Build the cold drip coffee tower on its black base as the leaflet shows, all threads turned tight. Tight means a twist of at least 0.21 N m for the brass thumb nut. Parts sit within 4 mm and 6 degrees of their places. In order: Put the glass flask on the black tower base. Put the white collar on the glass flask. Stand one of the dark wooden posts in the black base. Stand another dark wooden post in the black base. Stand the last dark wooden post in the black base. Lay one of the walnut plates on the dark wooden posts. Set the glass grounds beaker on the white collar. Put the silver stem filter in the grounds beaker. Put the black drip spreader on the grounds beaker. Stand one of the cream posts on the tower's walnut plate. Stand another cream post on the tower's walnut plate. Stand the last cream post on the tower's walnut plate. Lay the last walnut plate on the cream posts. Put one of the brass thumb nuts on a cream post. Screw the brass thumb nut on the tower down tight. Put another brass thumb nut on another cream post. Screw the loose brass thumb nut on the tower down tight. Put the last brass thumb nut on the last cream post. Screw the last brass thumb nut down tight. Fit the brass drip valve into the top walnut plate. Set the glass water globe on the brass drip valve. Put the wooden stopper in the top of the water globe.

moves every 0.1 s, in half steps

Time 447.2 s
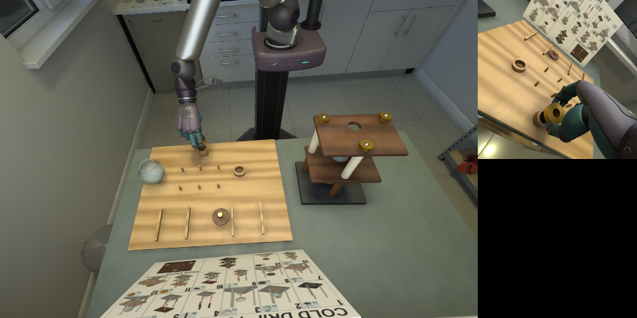C554 R459641378500600500503500400034t515521624i524570625m506569625r490541558l479541553e499520437

R500442503l500501498
R501460501r499501499l500501499
hold
hold
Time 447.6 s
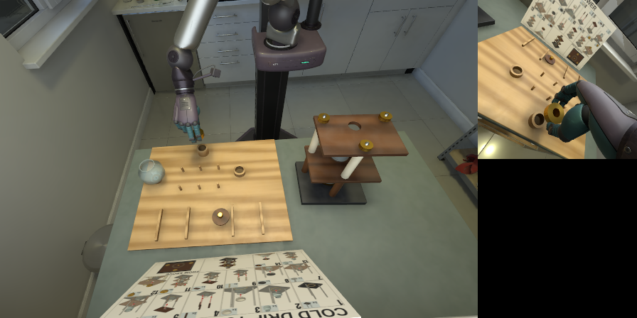C554 R459634378500600500503500400033t515521624i524570625m506569625r490542556l478542551e503517439

Rr500502499
hold
hold
R504474501
R510450501500498500500
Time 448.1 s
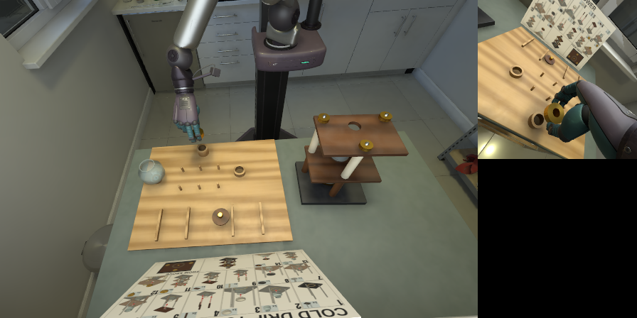C554 R459633378500600500503500400033t515521624i524570625m506569625r490543556l478542551e503516439

R531428495500494500500
R555420488500488500500
R584422477500482500500
R603426471499476501500
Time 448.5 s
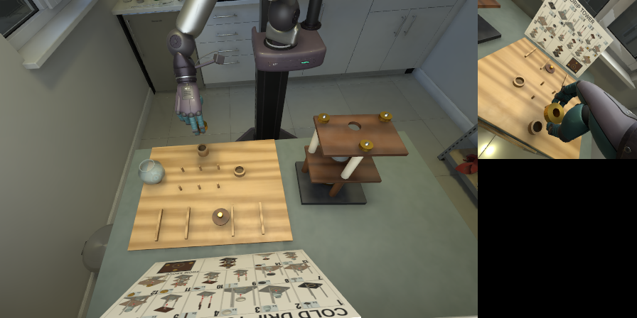C554 R465622376500600500508500400033t515521624i524570625m506569625r490543556l478542551e511511443

R619430467499474501500
R625430467499472501500
R626432466500472500500
R626432466500470500500
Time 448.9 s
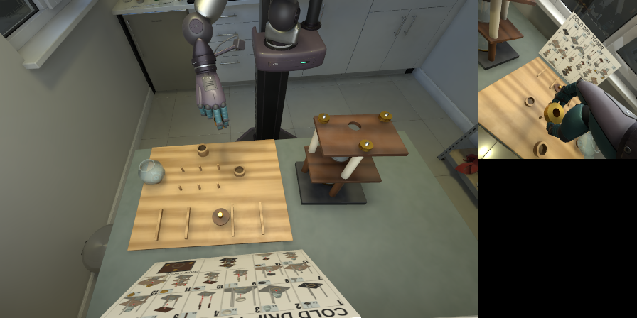C554 R484611370499600499523500403033t515521624i524570625m506569625r490543556l478542551e521505448

R623432466500470500500
R623432466500472500500
R623430466500472500500
R626430466500472500500
